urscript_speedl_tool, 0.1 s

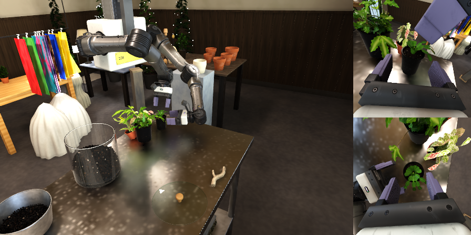R -101 565 1235, -15 91 -40, -94 -1 34, 62. L -52 636 1208, -98 9 16, 16 0 99, 84. Base. Camera 711, -1 47 88, 100 2 0

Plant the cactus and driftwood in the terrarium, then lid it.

speedl(in_tool([0.000, 0.000, 0.000, 0.00, 0.00, 0.00]), a=5) # right
rq_move(87) # right
speedl(in_tool([0.000, 0.000, 0.000, 0.00, 0.00, 0.00]), a=5) # left
rq_move(27) # left
set_base([0.000, 0.000, 0.00])
